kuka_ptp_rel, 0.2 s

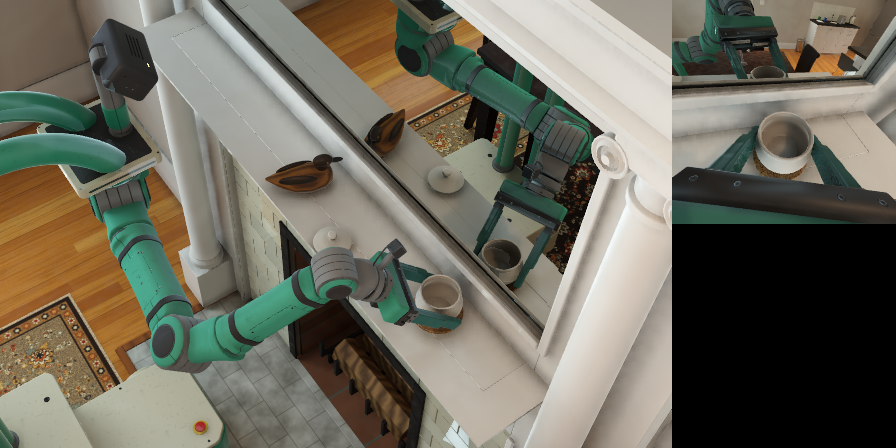R joints 103 88 -46 80 -96 82 -7, 418 -680 33, 73 -27 -62, -34 -94 0, 87. Camera -267 -1313 1421, 35 51 -78, 82 -57 0

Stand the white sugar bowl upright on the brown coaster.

PTP_REL {A1 0.03, A2 -0.14, A3 -0.06, A4 0.21, A5 -0.10, A6 -0.12, A7 0.14}
GRIP(114.3)
